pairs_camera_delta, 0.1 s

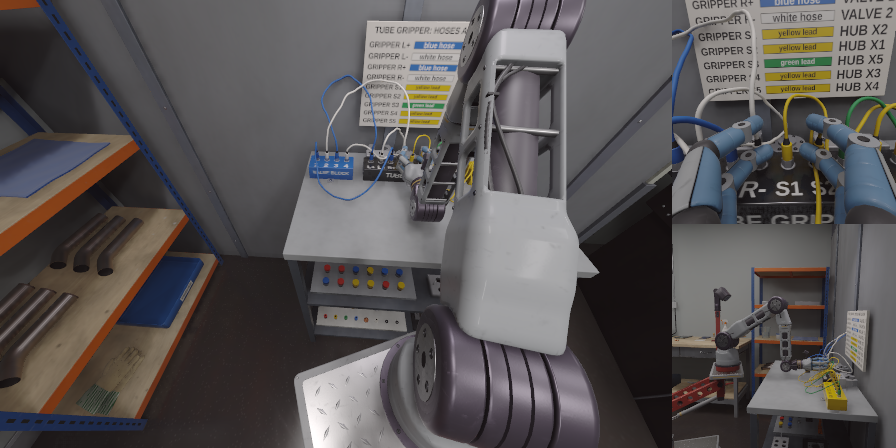R 267 -240 775, 6 -79 61, 100 5 -4, 47, tips 18 -30 147, 18 33 147, -18 26 146, -18 -21 144. Camera 500, 0 -68 -74

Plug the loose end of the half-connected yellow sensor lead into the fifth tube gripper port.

position x=-3 y=+13 z=-12 rotation rx=-2.0 ry=-0.1 rz=+0.7 grip=+9 thumb thumb_x=+0 thumb_y=-6 thumb_z=+0 index index_x=+0 index_y=+3 index_z=+0 middle middle_x=+0 middle_y=+20 middle_z=+1 ring ring_x=+0 ring_y=-26 ring_z=+2
